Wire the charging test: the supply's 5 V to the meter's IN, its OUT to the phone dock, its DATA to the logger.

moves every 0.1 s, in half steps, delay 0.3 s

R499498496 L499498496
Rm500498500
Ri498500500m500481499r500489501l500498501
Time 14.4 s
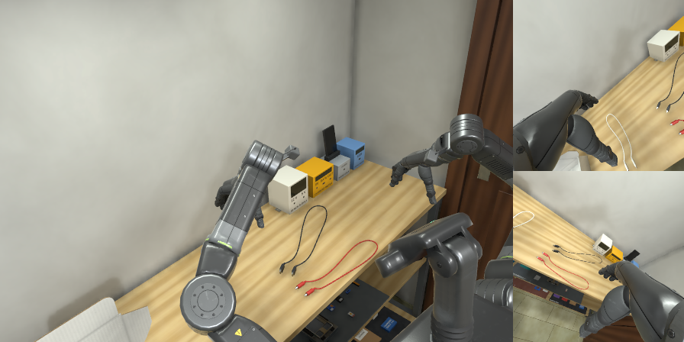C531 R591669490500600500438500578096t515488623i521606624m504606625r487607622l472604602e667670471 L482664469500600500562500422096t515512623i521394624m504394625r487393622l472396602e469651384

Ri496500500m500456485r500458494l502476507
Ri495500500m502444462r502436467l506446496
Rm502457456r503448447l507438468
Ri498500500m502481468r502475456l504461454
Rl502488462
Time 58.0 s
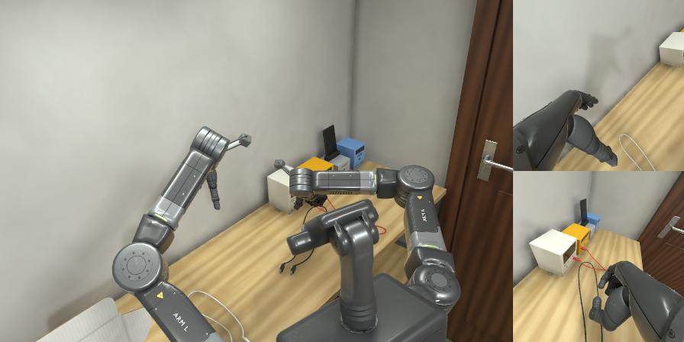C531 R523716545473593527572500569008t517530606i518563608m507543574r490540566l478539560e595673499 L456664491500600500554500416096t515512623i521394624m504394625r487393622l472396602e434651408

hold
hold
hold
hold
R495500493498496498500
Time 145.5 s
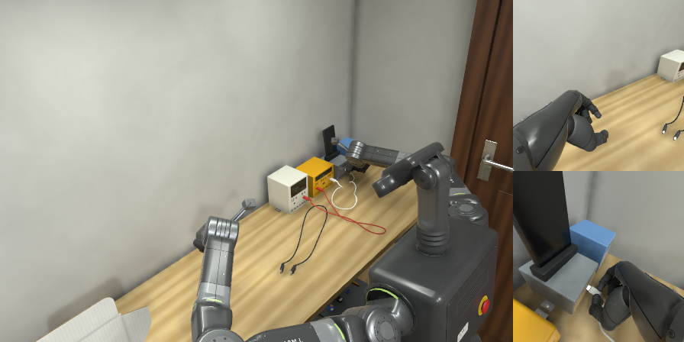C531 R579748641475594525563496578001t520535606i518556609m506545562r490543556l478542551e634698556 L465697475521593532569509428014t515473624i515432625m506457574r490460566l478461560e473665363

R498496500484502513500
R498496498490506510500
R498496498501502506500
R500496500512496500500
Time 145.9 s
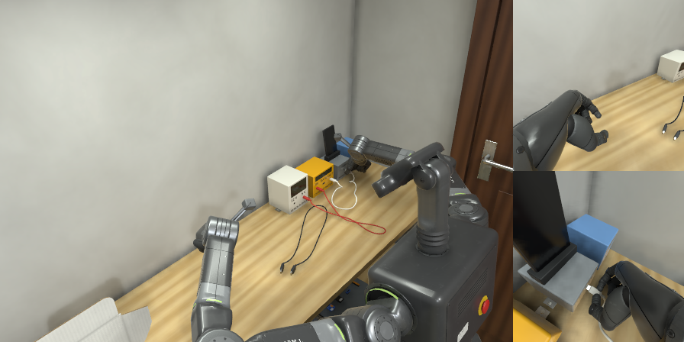C531 R579748640466593513562512577001t520535606i519556609m506545562r490543556l478542551e634698556 L465696475521593532569509428014t515473624i515432625m506457574r490460566l479461560e473665363

R500496500519498491500t501514491i501490495
R498494498520504484500
R496494499518502477500
R496492499516496473500
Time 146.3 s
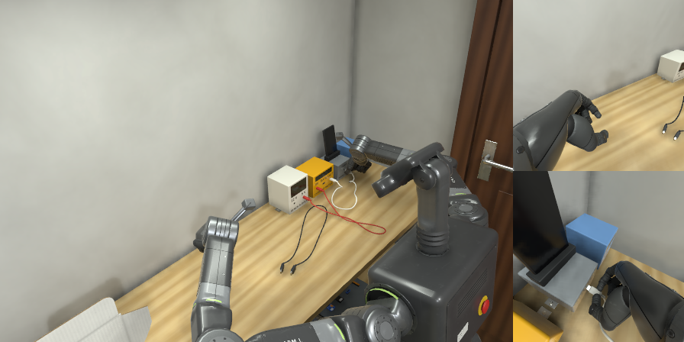C531 R579748640466592518562508578001t520535606i518556609m506545562r490543556l478542551e636699556 L465697475521593532569509428014t515473624i515432625m506457574r490460566l479461560e473665363

R496492499513500480500
R496494499510504488500
R496496499506500501500
R498498500502494510500
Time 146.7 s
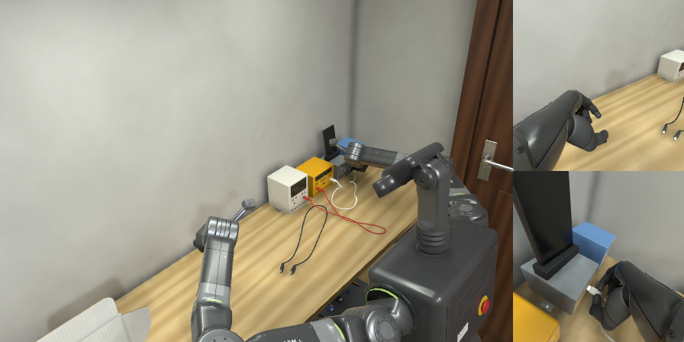C531 R579747641480594527562491578001t519535606i518556609m506545562r490543556l478542551e634699556 L465697475521593532569509428014t515473624i515432625m506457574r490460566l479461560e473665363

R496498503491496516500
R494496501483500517500
R494494499486502513500
hold
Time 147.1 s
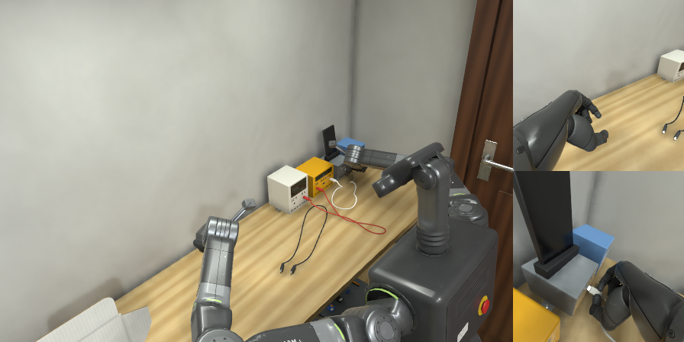C531 R579748641477593528562492578001t519535606i518556609m506545562r490543556l478542551e634699556 L465696475521593532569509428014t515473624i515432625m506457574r490460566l478461560e473665364

hold
R500496498
R503496495
R507498493
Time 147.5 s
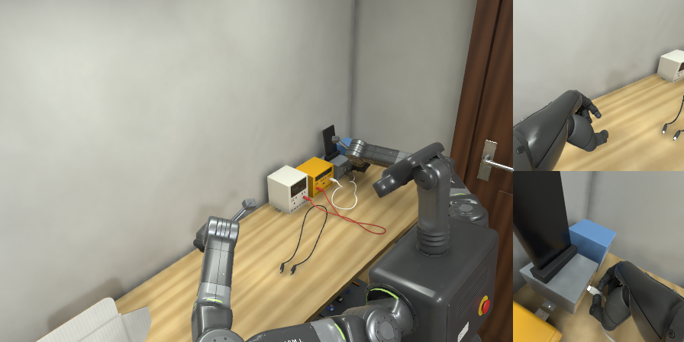C531 R579748640472593522563501577001t519535606i518556609m506545562r490543556l478542551e634699556 L465697475521593532569509428014t515473624i515432625m506457574r490460566l478461560e473665364

R510498490e516494497
Re510492498
Rt500513491i502489494
hold
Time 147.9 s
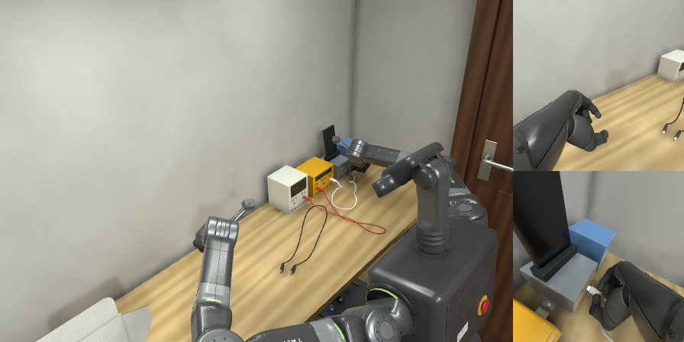C531 R579748639472593522563501578001t520535606i518556609m506545562r490543556l478542551e636699556 L465697475521593531569509428014t515473624i515432625m506457574r490460566l478461560e473665363

hold
hold
R502496498503494508500
R500496498504490513500
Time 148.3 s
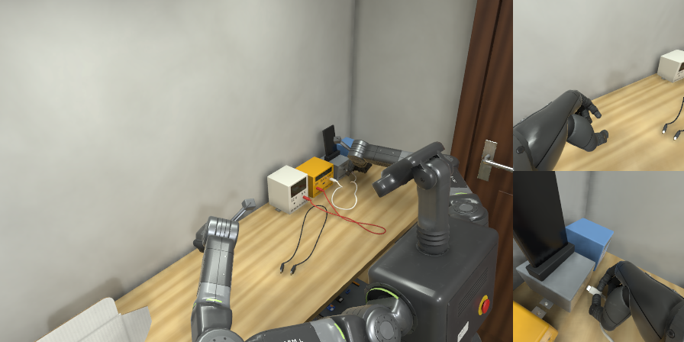C531 R580748639472593522563501578001t520535606i518556608m506545562r490543556l478542551e637698555 L465697475521593532569509428014t515473624i515432625m506457574r490460566l479461560e473664363

R502498500507488517500
R498498500507488517500
R498496500504494511500
R496496501501498506500
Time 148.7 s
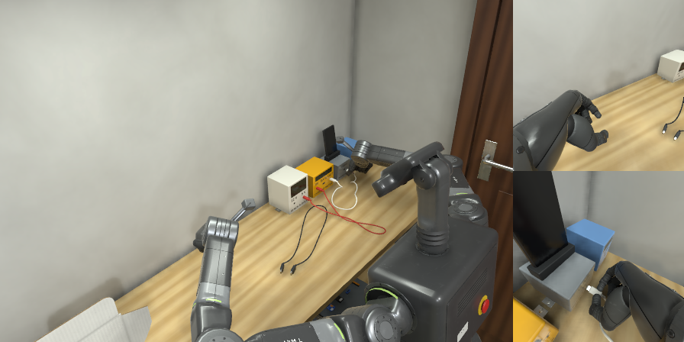C531 R580748639465591523559503580001t520535606i518556608m506545562r490543556l478542551e640698555 L465697475521593532569509428014t515473624i515432625m506457574r490460566l479461560e473665363

R496496503
R496498503
R498498500495500505500
R500498498492500510500
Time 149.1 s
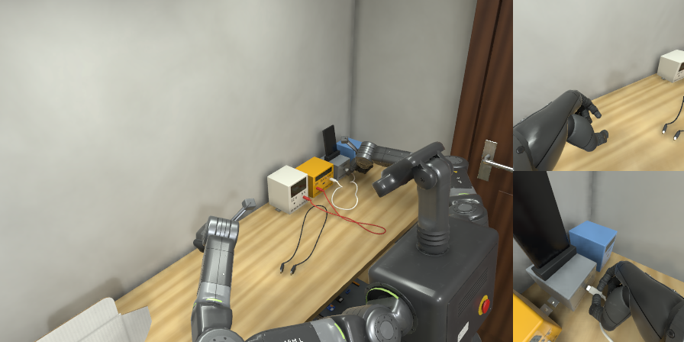C531 R579747640458588523556505583001t520535606i518556608m506545562r490543556l478542551e643699554 L465697475521593532569509428014t515473624i515432625m506457574r490460566l478461560e473664363

R502498498504500497500
R502498500516500485500
R500498500503500495500
R500498500488500512500
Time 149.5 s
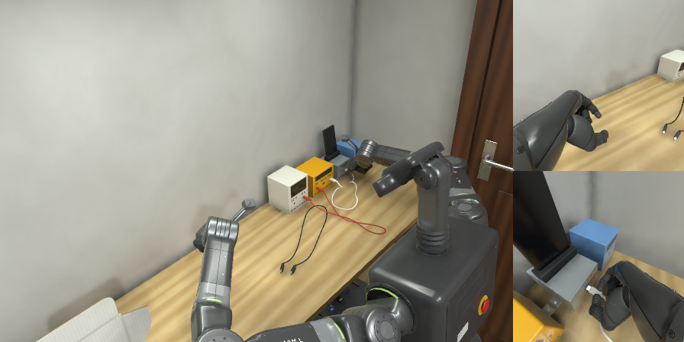C531 R578748640455587521556509583001t520535606i518556608m506545562r490543556l478542551e643699554 L465697475521593532569509428014t515473624i515432625m506457574r490460566l479461560e473664363

R500498500497500505500
R500498498512500488500t499513492
R497500496503500495500
R500498498490500512500
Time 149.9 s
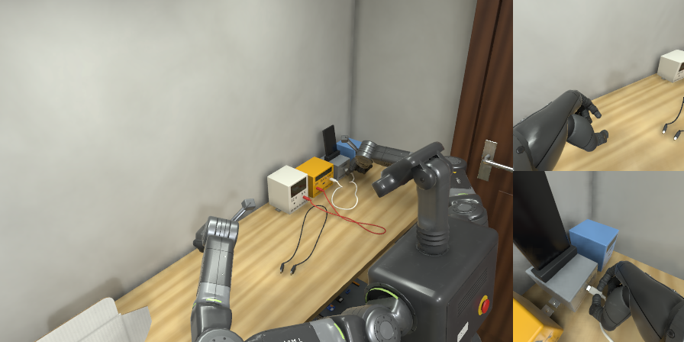C531 R579748641456587521556509583001t520535606i518556608m506545562r490543556l478542551e643699554 L465697475521593532569509428014t515473624i515432625m506457574r490460566l479461560e473664363

R500494498497500505500
R500492498512500488500e496492503
R498492498508498490500
R500494498493498505500
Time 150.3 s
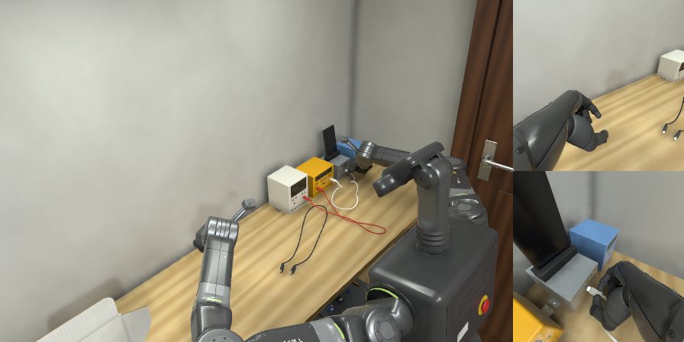C531 R578748641456587521556508583001t518534607i518556609m506545562r490543556l478542551e642700554 L465697475521593532569509428014t515473624i515432625m506457574r490460566l478461560e473664363

R500494500482496515500
R500494500480498516500
R500496498484502513500
R497498496490506510500
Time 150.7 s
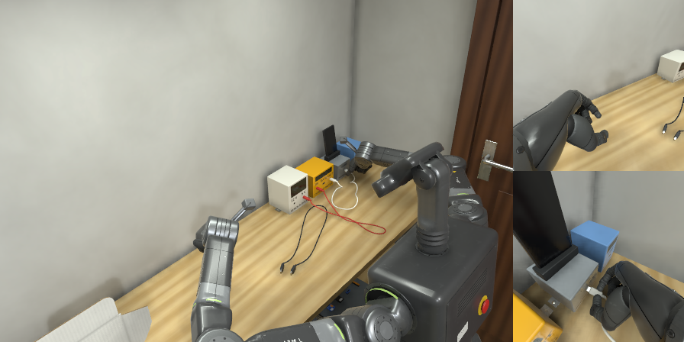C531 R578748641458588521555506583001t518534606i518556609m506545562r490543556l478542551e642699554 L465697475521593532569509428014t515473624i515432625m506457574r490460566l479461560e473665363

R500498498501502506500
R500498498512496500500
R500496498519500491500
R499496496519506482500
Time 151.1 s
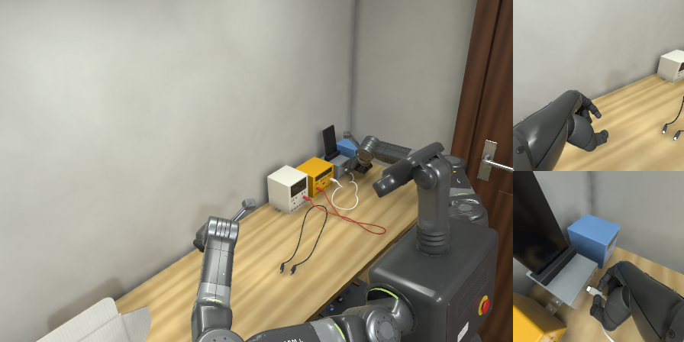C531 R578748640450586514555519581001t518534606i518556609m506545562r490543556l478542551e642699554 L465697475521593532569509428014t515473624i515432625m506457574r490460566l479461560e473665363

R500494498518502477500
R500494500516494473500
R498494498512498478500
R497496496510506488500
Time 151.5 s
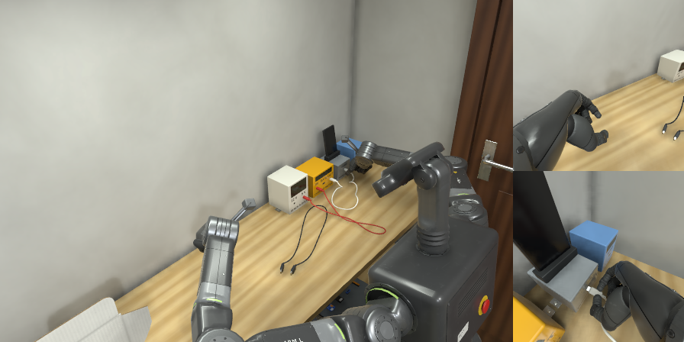C531 R578748641457587525557505582001t518534606i518556609m506545562r490543556l478542551e643699554 L465697475521593532569509428014t515473624i515432625m506457574r490460566l479461560e473665363

R498498498506502501500
R498500500500494510500
R498498502489494516500
R496496501481500518500
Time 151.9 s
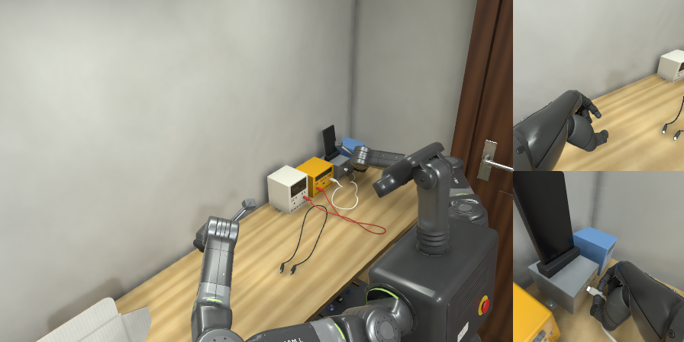C531 R578747641469589532557490582001t518534606i518556609m506545562r490543556l478542551e641699555 L465697475521593532569509428014t515473624i515432625m506457574r490460566l478461560e473665363

R496496499486502513500
hold
hold
R502496500487498508500
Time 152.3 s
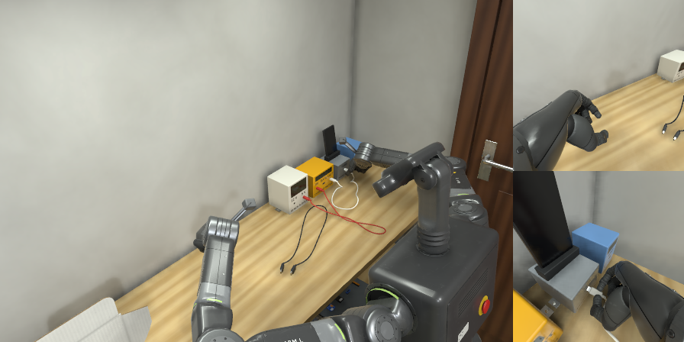C531 R578748641459588524555503583001t517534606i518556609m506545562r490543556l478542551e642700554 L465696475521593532569509428014t515473624i515432625m506457574r490460566l478461560e473665363

R506496501478496516500
R506496501477502518500
R504496499482506515500
R502498498494502511500e506492499
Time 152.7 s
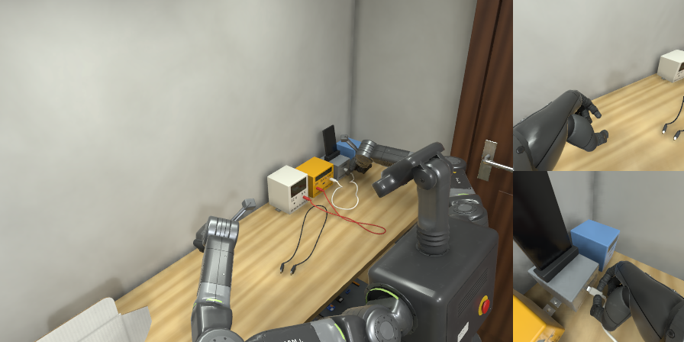C531 R578747641455587518554511583001t517534607i518556609m506545562r490543556l478542551e642699554 L465697475521593532569509428014t515473624i515432625m506457574r490460566l478461560e473665363

R502498498504496510500
R502498498510500500500
R499498496512506490500
R497494496515502479500
